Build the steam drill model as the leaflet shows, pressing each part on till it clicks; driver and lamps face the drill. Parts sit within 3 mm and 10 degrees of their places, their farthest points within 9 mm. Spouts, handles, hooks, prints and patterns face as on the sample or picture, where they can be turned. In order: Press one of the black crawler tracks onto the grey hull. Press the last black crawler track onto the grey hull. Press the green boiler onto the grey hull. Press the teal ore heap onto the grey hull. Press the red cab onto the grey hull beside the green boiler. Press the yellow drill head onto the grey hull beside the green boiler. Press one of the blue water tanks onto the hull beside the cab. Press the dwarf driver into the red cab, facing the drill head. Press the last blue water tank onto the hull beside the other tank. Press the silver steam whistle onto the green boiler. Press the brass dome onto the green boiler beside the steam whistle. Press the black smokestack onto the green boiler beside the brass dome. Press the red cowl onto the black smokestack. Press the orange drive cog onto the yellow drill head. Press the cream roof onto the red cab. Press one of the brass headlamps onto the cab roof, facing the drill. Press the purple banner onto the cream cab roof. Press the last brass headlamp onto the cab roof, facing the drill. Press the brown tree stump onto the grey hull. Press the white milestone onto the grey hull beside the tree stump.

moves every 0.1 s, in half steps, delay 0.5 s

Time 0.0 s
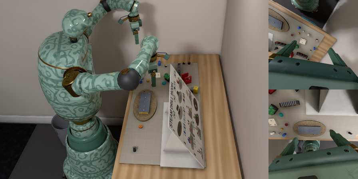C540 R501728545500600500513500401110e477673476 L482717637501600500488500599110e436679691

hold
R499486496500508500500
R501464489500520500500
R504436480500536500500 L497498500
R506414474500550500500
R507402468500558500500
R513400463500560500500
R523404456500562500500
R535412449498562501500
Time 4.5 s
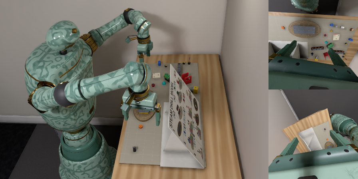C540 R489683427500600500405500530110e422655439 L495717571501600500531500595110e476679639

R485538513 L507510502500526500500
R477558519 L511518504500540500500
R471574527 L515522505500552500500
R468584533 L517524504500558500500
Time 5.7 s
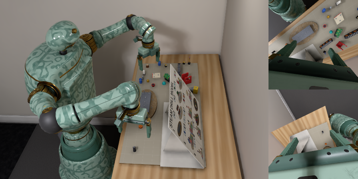C540 R478713437500600499405500530110e409668420 L500725573500600500584500555110e478689639

R485536513 L517524504500560500500e502522496
R492516506 L515524505499556498500e500520497
R497504503 L514522504499550498500
L510516505502540499500
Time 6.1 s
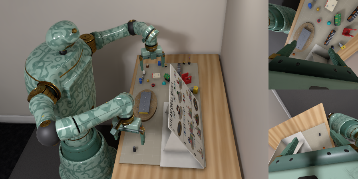C540 R471731444500600500405500530110e405678415 L505731574500600500599500512110e479697638

L507512502502528499500
hold
L501500502500504500500
hold
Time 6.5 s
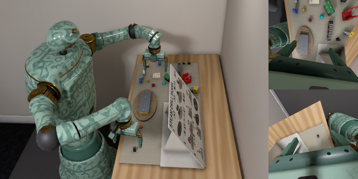C540 R469738446500600500405500530110e404683413 L508736575500600499595500469110e480703637

hold
L497500500
hold
hold
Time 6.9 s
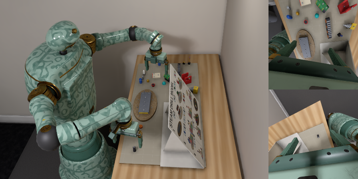C540 R469738446500600500405500530110e404683413 L510739575500600500588500453110e480707637

hold
hold
hold
Le498484507
Le498464510
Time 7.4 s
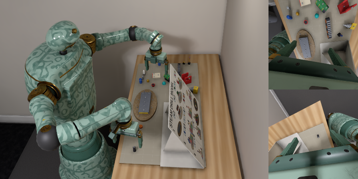C540 R469738446500600500405500530110e404683413 L510739575500600500588500453110e480707637

Le498456510
Le495454512
L500498500e495452510
Le494450508
Le494454505
Le493454504
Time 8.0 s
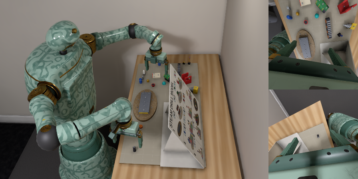C540 R469738446500600500405500530110e404683413 L510739575500600500588500453110e479703638

hold
hold
R498500501
hold
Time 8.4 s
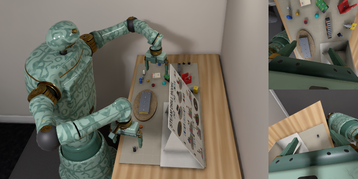C540 R469738446500600500405500530110e404683413 L510739575500600500588500453110e478693639

hold
R500502500 L498502501
R500514500e503522497 L500514500e504518502
R500532500e506546492 L502532499e508542501
R502546499e508558491 L503546500e511558504
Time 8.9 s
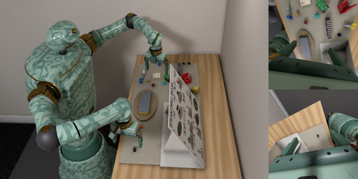C540 R469738447500600500405500530110e404683413 L510739575500600500588500453110e478687640

R502550499e508558491 L501550502e511560504
R497550500e508560491 L498550501e511560504
R498540501e505552490 L497540500e510552505
R498526501e506544492 L496526501e510544505
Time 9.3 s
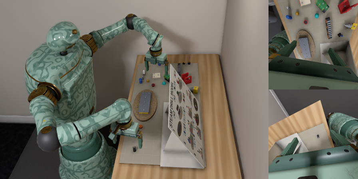C540 R469741447500600500405500530110e404684413 L510741575500600500588500453110e478688640

R496508501e503528495 Le505526503
L498498501
hold
hold
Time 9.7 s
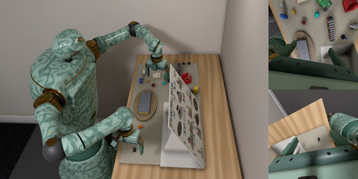C540 R469751446500600500405500530110e406697411 L510751575500600500588500453110e480701640

hold
R504500517500496500500 L518500503500490500500
R504502539500492500500 L539502506500480500500
R508520562500488500500 L562522508500468500500
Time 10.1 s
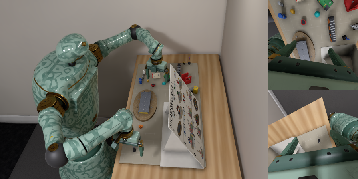C540 R469754446500600500405500530110e406704409 L510754575500600500588500453110e482707641

R512542576500486500460 L577544510500458500460
R514556578500484500460 L581556512500452500460
R510558570500484500460 L574558510500454497460
R504550551500488500460 L553552507500464497460
